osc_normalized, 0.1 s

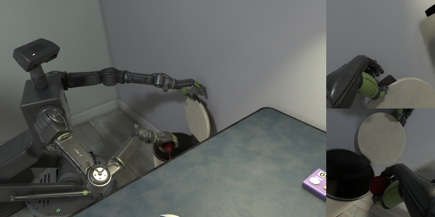R 550 -218 498, 25 5 -97, 93 24 26, 44, tips 15 19 124, 21 80 125, 4 77 126, -12 72 122, -28 75 110. L 778 -95 686, 53 -29 -80, -78 19 -59, 32, tips 15 -23 124, 21 -71 125, 4 -71 125, -12 -71 121, -27 -73 109. Camera 244 -1276 1422, 23 82 -53, 95 -32 -8

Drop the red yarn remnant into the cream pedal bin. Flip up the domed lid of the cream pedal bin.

[0.060, 0.115, -0.073, -0.010, 0.020, 0.030, 0.39, 0.001, -0.011, 0.006, 0.000, 0.007, 0.005, 0.000, 0.000, 0.000, 0.000, 0.000, 0.000, 0.000, 0.000, 0.000, 0.000, 0.000, 0.000, 0.000, 0.000, 0.000, 0.32, 0.000, 0.000, 0.000, 0.000, 0.000, 0.000, 0.000, 0.000, 0.000, 0.000, 0.000, 0.000, 0.000, 0.000, 0.000]
